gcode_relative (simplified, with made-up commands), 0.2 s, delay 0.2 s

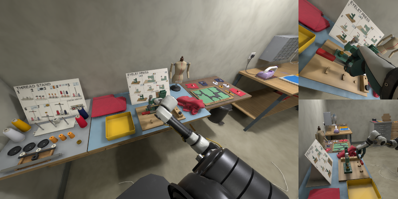R 455 -396 142, 13 -4 -99, 93 -35 14, 0, tips 15 37 124, 16 57 124, 7 45 63, -10 43 56, -22 41 51. Base. Head -35 39. Camera 73 -54 676, 62 -44 -65, -57 -82 1

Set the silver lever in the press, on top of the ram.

G91 G1 X20.6 Y-7.0 Z35.9 A-0.4 B-2.8 C0.0 S0.0
